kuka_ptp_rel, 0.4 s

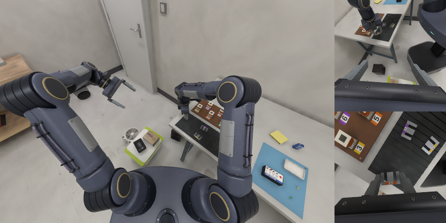R joints -20 52 -1 82 -34 64 130, 519 -96 61, -3 -23 -97, -100 1 3, 47. L joints 12 30 -11 75 29 92 39, 488 260 233, -8 -74 -67, -91 33 -25, 110. Torso joints 482. Camera 49 7 689, 61 4 -79, 7 -100 0

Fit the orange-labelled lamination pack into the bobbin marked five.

R: PTP_REL {A1 8.96, A2 -6.50, A3 2.18, A4 5.40, A5 7.00, A6 -10.11, A7 0.00}
R: GRIP(36.9)
